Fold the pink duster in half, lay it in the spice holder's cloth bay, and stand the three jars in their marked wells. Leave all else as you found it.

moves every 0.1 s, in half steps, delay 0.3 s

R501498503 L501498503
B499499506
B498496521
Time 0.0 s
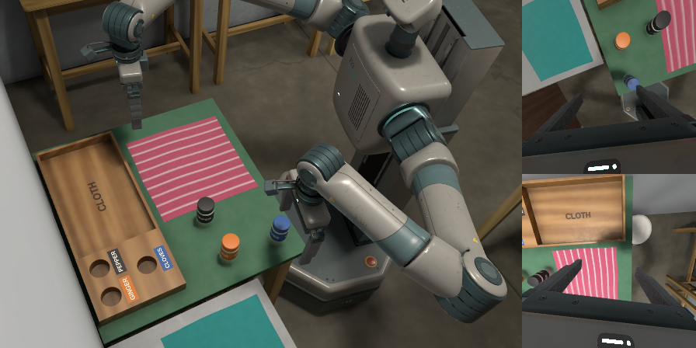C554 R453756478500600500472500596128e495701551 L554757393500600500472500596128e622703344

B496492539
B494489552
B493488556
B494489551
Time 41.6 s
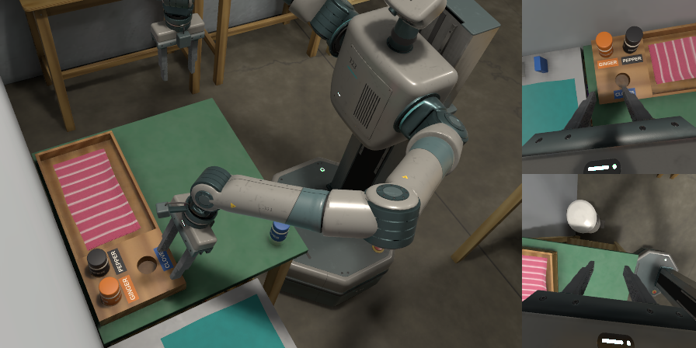C554 R479762517500600499588501548070e494700601 L490776383469594484453500588063e592693371

L625494558504500491500e558478482
L623494557504500491500e557480484
L623494557505500489500e557484484
L623494557505500489503e553484488
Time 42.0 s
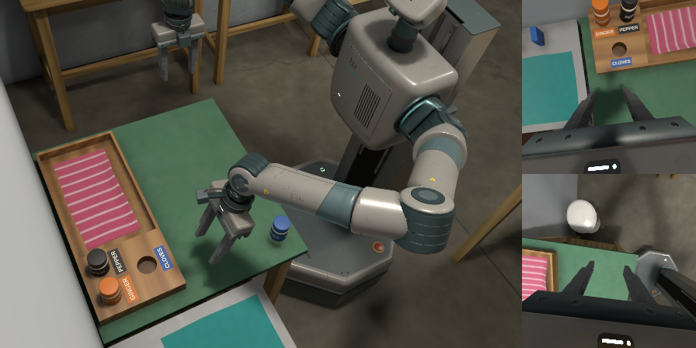C554 R479762517500600499588501548070e494700601 L511776394474596486453500588066e604688367

L622494559505500489500e550486489
L622494559505500489500e549486491
L614494555504500491500e544488493
L599494547504500493500e536490496
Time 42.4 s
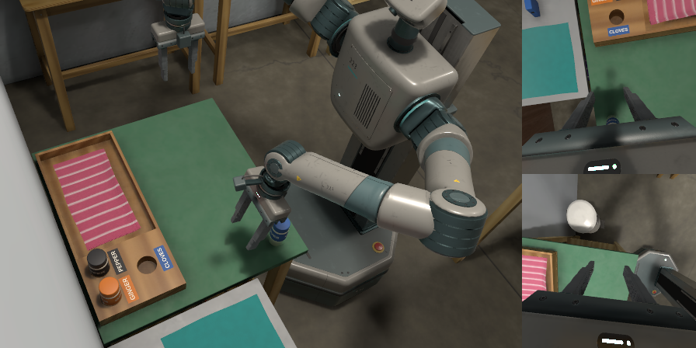C554 R479762517500600499588501548070e494700601 L532775404479597489453500588069e615685365

L574496535504500493500e526492497
L549498522
L528500512
hold
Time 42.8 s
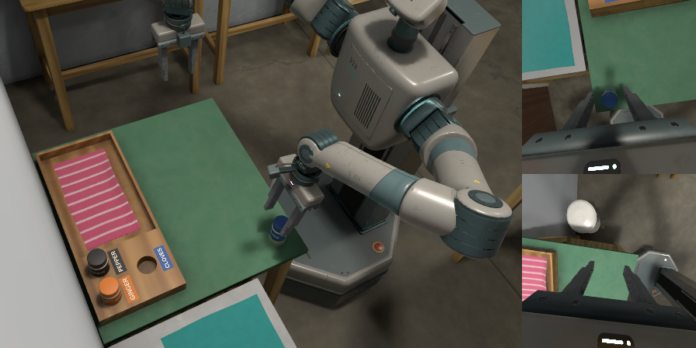C554 R479762517500600499588501548070e494700601 L551774413482598491452500588069e622682364

L505498503
hold
hold
hold
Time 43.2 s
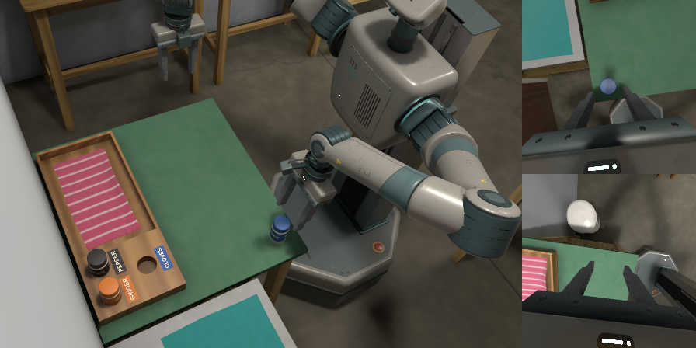C554 R479762517500600499588501548070e494700601 L555774415484598492453500588069e623682364

hold
hold
L499500502
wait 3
L496512496
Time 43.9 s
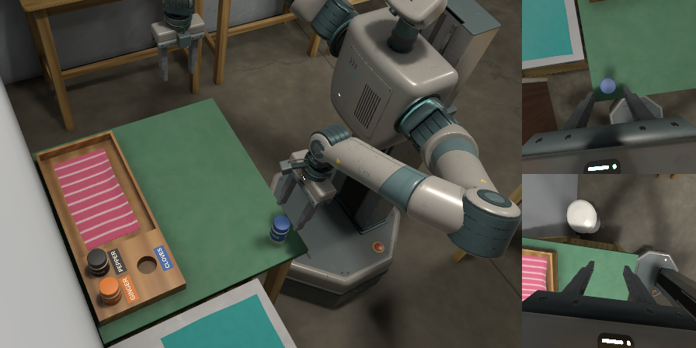C554 R479762517499600499588501548070e494700601 L555774415485598492453500588069e623682364

L490528493500500500494
L485544490
L483550489500500500497
L487550491
L490548493
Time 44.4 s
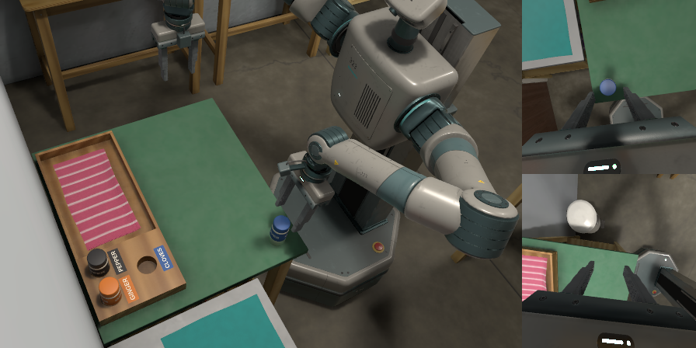C554 R479762517499600499588501548070e494700601 L553778414485598492453500588063e621684363

L494544495e479522494
L496538496e482518496
L499526497
L500512500502500501497
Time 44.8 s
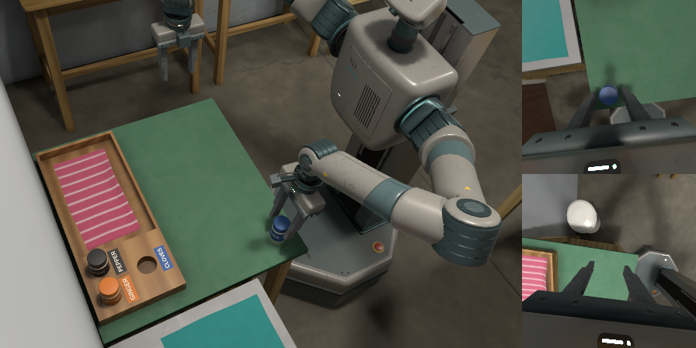C554 R479762517499600499588501548070e494700601 L551787413485598492453500588060e616689362

hold
L500498500500500500460
L502498501500500500460
L502498501499500502490
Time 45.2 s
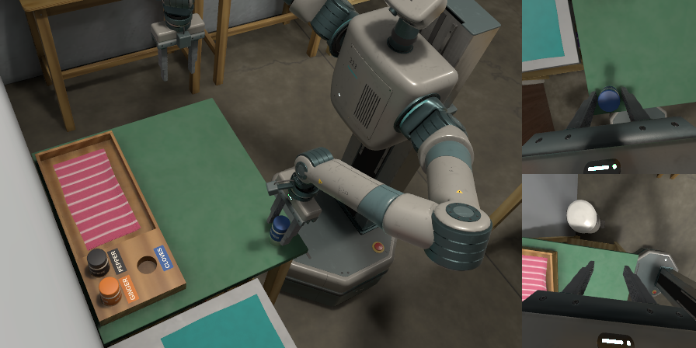C554 R479762517500600499588501548070e494700601 L550790412485599492453499588057e615691361

L502498501499500502490
L502498501500500500490
hold
hold
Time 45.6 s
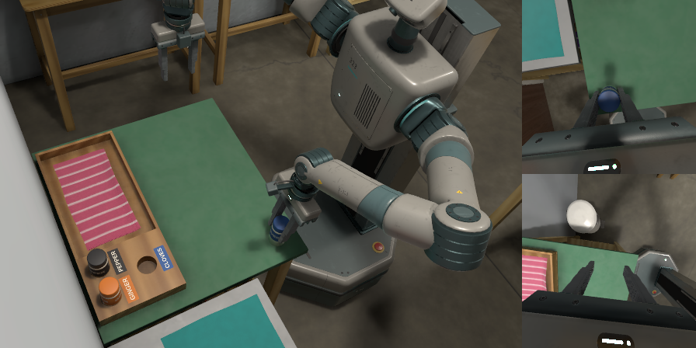C554 R479762517500600499588501548070e494700601 L550790412484598492453500588043e615691361

hold
hold
hold
L502478501
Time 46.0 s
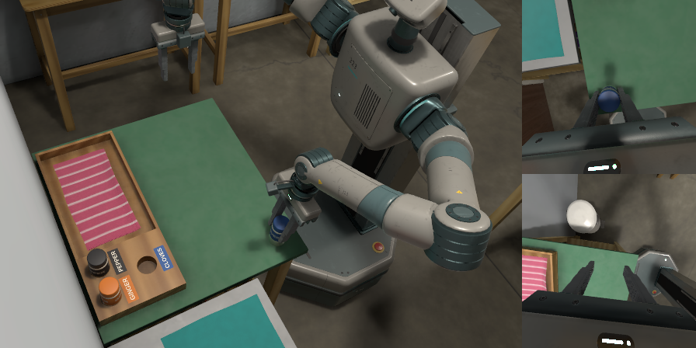C554 R479762517500600499588501548070e494700601 L550790412485599492453500588043e615691361

L500454500
L488424496
L471408490e516458517
L440420481e492466521
L411444471e462482521
L390472465e438500521
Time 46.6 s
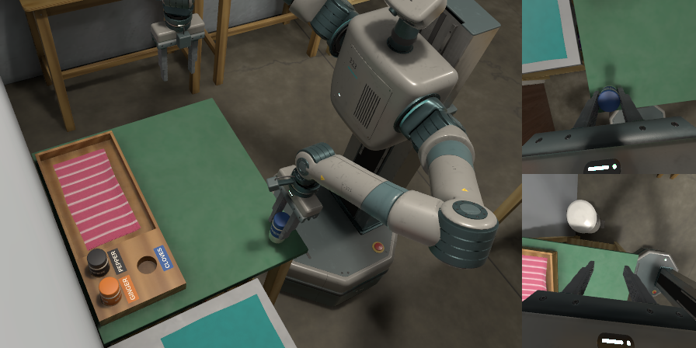C554 R479762517499600500588501548070e494700601 L548780412485598492452500588043e618686363

L380488462e427510521
L378496461e421518523
L378496461e419522527
L378498461e419526529
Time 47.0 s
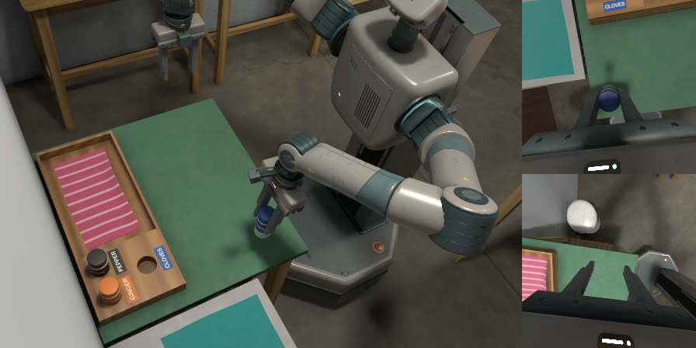C554 R478762517499600500588501548070e494700601 L531773406486599493453500588043e610684367

L377498461e416528534
L377498461e412532537
L377498459e412536541
L379498460e410540546
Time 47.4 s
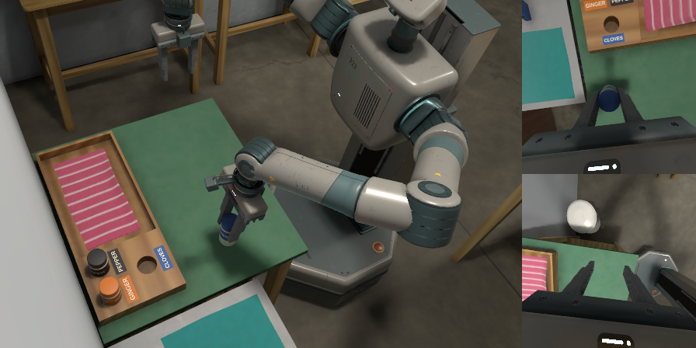C554 R479762517499600500588501548070e494700601 L509773399486599493453500588043e596688372

L379500460e406546554
L385506462e405550560
L397514464
L420524469
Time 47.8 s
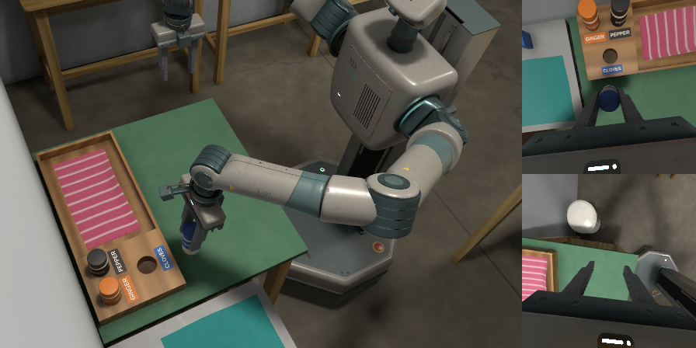C554 R478762517499600500588501548070e494700601 L490773393486599493453500588043e580694379

L445530475
L470524485
hold
hold
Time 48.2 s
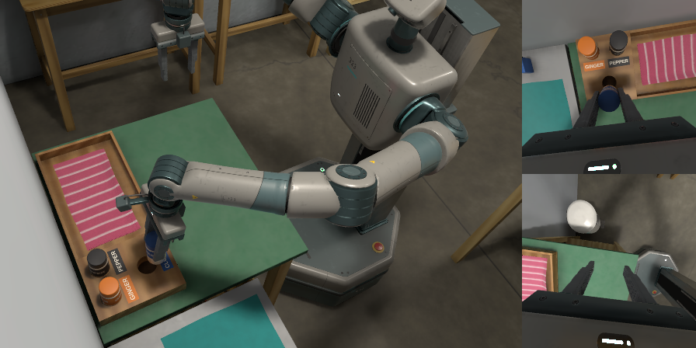C554 R478763517499600499588501548070e494700601 L473776387486599493453500588043e567703388

hold
hold
hold
hold
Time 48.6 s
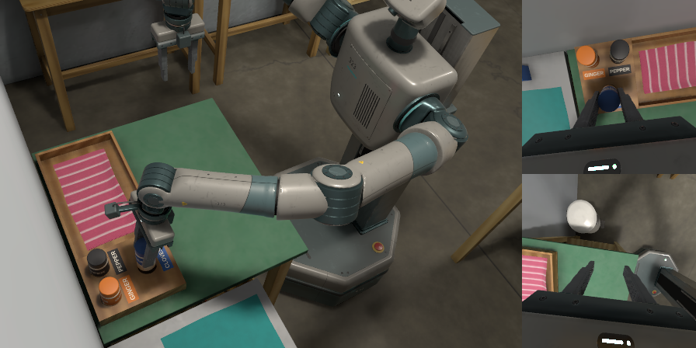C554 R479762517500600499588501548070e494700601 L470778386485599492453500588043e566705389

L505498498
hold
hold
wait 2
L504502502
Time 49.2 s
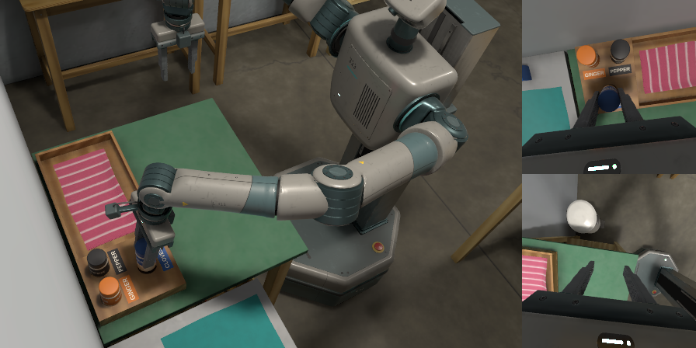C554 R478762517500600499588501548070e494700601 L470778385485599492453500588043e566705388

L503506504
L503512504
L502514501
L502516501
L503516499
L504518500
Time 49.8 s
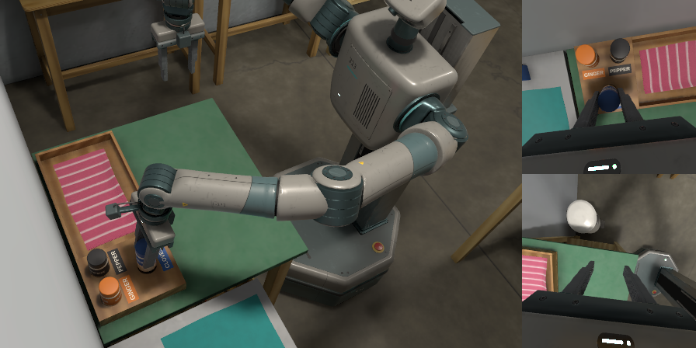C554 R478762517500600499588501548070e494700601 L470780386485599492452500588043e566706388

L504522500
L504524500
L503522499
L503516499e493510505
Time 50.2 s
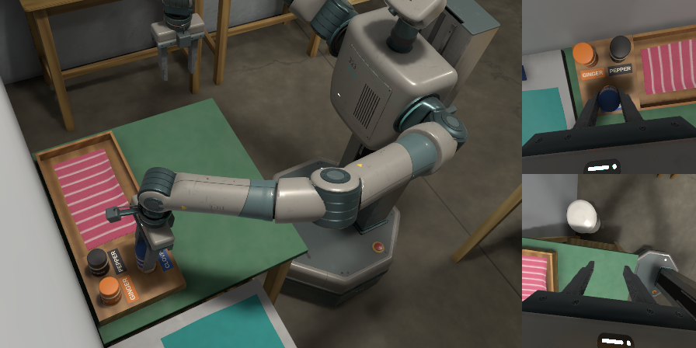C554 R478762517500600499588501548070e494700601 L470783386485599492453500588043e565708388

L503512499
hold
hold
hold
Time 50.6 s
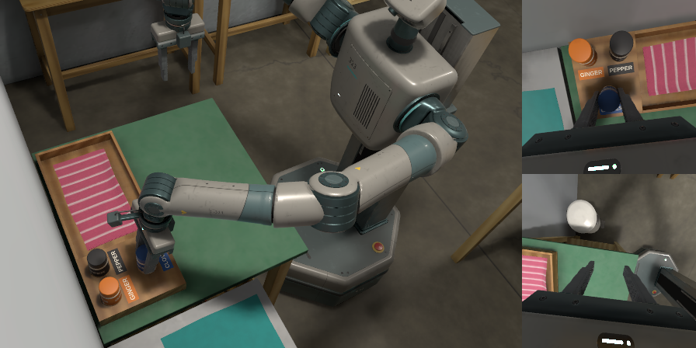C554 R478762517500600499588501548070e494700601 L470788386485599492453500588043e565709388

hold
L503498499500500500513
hold
hold
hold
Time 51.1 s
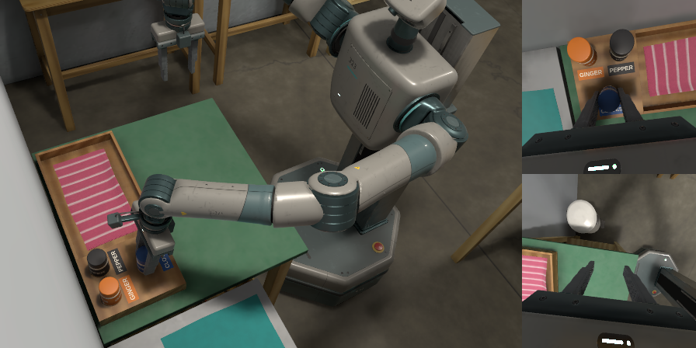C554 R478762517500600499588501548070e494700601 L470788386485599492453500588043e565709388

L504490502
L507474504
L511448505
L515424505
L526408511500500500508e520450501
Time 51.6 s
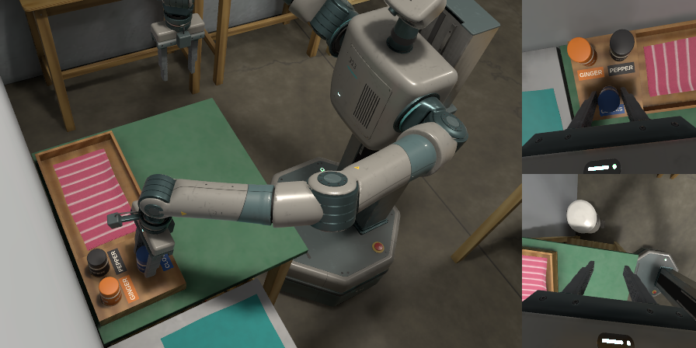C554 R478762517500600499588501548070e494700601 L470788386485599492453500588056e565709388

L538402517e531438496
L558410527500500500523
L573424537
L586440543502500501515
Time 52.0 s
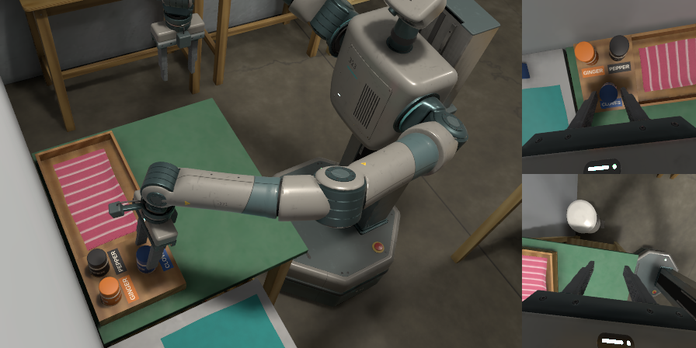C554 R478762517500600499588501548070e494700601 L472775387485598492453500588064e569700387

L589452545e564450471
L580462540501500498506e552458481
L564472532e537468489
L543482521
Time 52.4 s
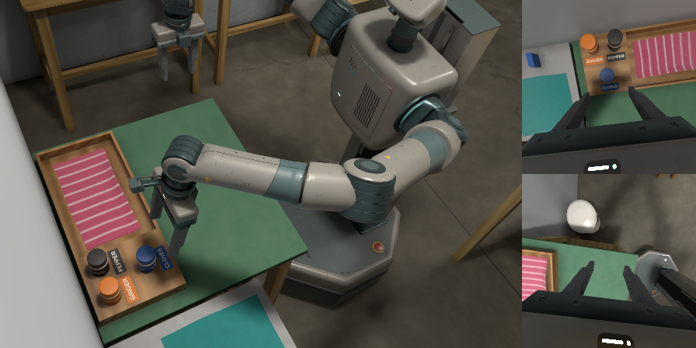C554 R478762517500600499588501548070e494700601 L485762394484598492452500588094e581689381

hold
hold
L504498500
hold
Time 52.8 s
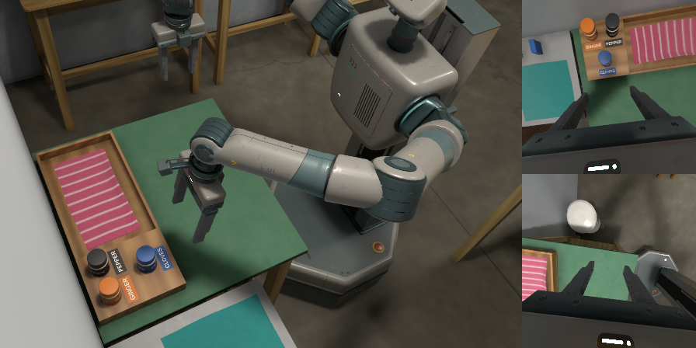C554 R479762517500600499588501548070e494700601 L495758399484598491453500588100e587684380

hold
hold
hold
hold
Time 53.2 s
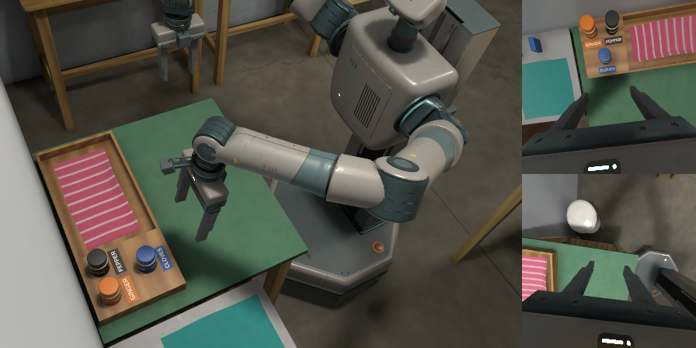C554 R478762517500600499588501548070e494700601 L495757399485599492452500588100e587684380

hold
hold
hold
hold
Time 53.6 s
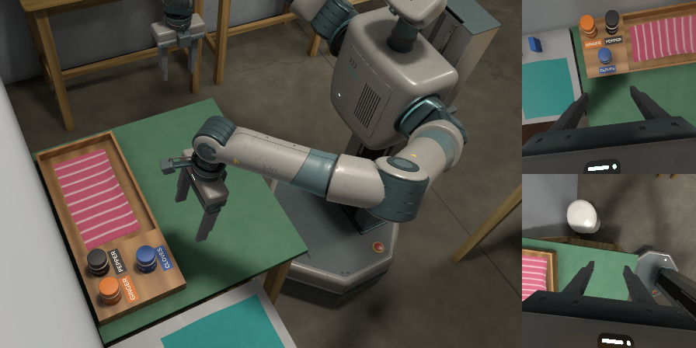C554 R478762517500600499588501548070e494700601 L495757399485599492453500588100e587684380

done
